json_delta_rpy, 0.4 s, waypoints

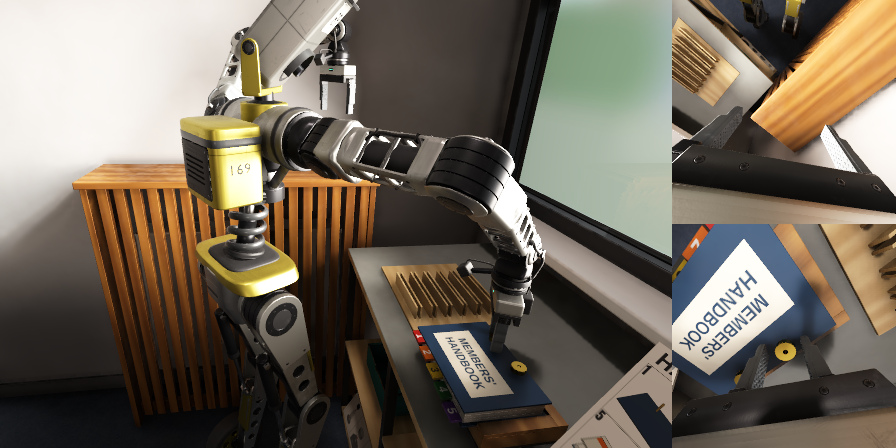R 264 -508 87, 0 0 -100, 85 53 0, 45. L 374 150 467, 0 0 -100, 0 100 0, 110. Base. Camera -398 -761 590, 60 70 -39, 76 -64 4

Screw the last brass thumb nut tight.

{"right": {"position": {"x": 0.7, "y": 0.2, "z": 0.2}, "rotation": {"roll": 0.0, "pitch": -0.1, "yaw": 51.8}}, "left": {"position": {"x": -0.1, "y": -0.1, "z": 0.0}}}
